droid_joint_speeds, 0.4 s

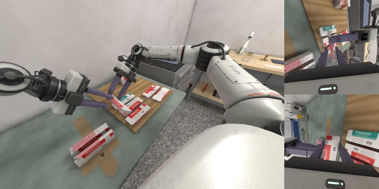R joints 101 47 -105 77 -37 73 11, 514 -147 994, -11 70 -71, 11 -70 -71, 57. L joints 123 18 -122 98 -34 27 55, 469 -107 1030, 11 -70 -71, 10 -70 71, 32. Torso joints 335. Base. Camera 138 -51 1314, 62 -46 -64, -59 -81 0

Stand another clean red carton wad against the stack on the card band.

[-0.02, -0.29, 0.00, -0.26, 0.06, 0.08, -0.09, 0.57, 0.07, 0.14, -0.09, 0.09, -0.02, -0.04, 0.04, 0.75, -0.002, -0.015, 0.000, -0.110]
